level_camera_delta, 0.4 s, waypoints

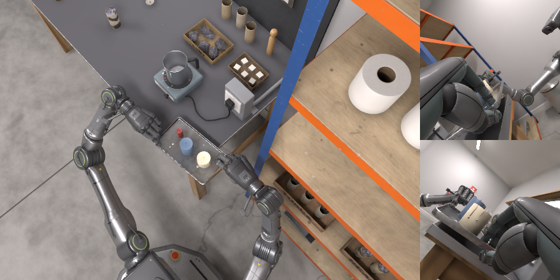R 12 1404 421, -48 63 60, -49 -77 41, 9, tips 18 38 148, 28 64 148, 8 65 149, -12 51 66, -26 50 61. L -233 1403 503, 58 70 -41, -47 70 53, 2, tips 19 -38 148, 20 -62 148, 8 -53 76, -12 -51 67, -26 -49 61. Camera 1448, -2 94 34, 100 2 0

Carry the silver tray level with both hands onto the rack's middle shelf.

R499498500500500498491t505531488i497487494m500495498r500500500l501500500 L500498499503500500498t502468487i504522489m500500499r500499499l500499499
